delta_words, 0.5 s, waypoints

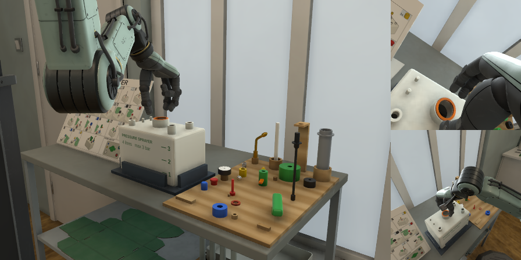R -107 175 980, 0 100 1, 68 0 73, 54, tips 20 20 149, 31 92 150, 8 92 150, -13 49 80. Base. Camera 385, 0 24 97, 100 1 0

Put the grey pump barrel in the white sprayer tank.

R right 65 up 9 near 13 tipaway 0 close 8t500507500i500495500m500496500r500500499 B500500500
